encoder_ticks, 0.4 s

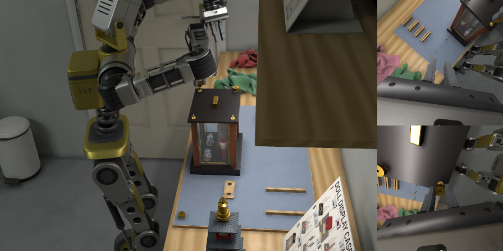R joints 107 8 -92 100 -73 87 -17, 349 43 289, 0 0 -100, -95 -30 0, 23. L joints 129 67 -119 92 128 -78 128, 464 301 356, 15 -47 -87, -95 -30 0, 20. Torso joints 466. Base. Camera 217 -1663 1186, 4 84 -54, 99 -8 -6
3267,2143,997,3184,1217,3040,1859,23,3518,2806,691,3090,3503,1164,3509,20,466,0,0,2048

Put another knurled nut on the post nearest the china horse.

3265,2143,993,3187,1212,3039,1860,0,3518,2806,691,3090,3503,1164,3509,20,466,0,0,2048
